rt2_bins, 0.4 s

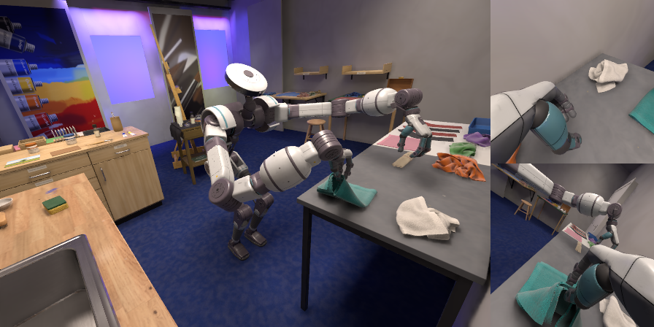R 766 -25 937, 1 24 -97, 1 97 24, 0, tips 23 43 154, 32 64 154, 4 62 154. L 901 331 965, -21 -14 -97, -96 20 17, 37, tips 21 -29 153, 30 -86 154, 6 -87 154. Base. Camera 1176 -866 1407, -72 57 -41, 65 76 -8

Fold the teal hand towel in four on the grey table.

0 127 156 124 86 127 128 255 128 128 128 128 128 128 128 128 128 128 128 128 128 128 128 176 128 128 128 128 128 128 128 128 128 128 128 128
